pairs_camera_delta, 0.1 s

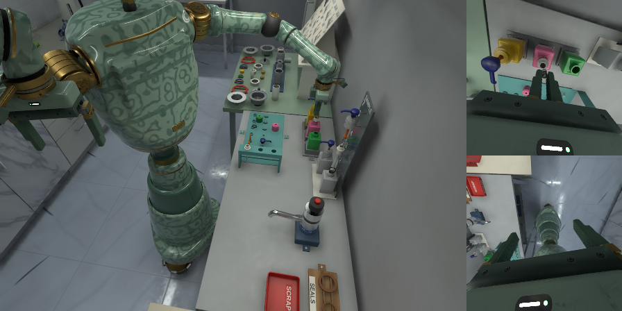R -328 -29 531, 2 69 72, -100 7 -4, 110. L 369 -196 1176, 1 70 72, -17 71 -69, 10. Base. Camera 880, -1 -69 -72

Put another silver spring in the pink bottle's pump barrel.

R: position x=+0 y=+0 z=+0 | L: position x=+8 y=+0 z=+3 rotation rx=+0.3 ry=+0.3 rz=-0.3 grip=-2
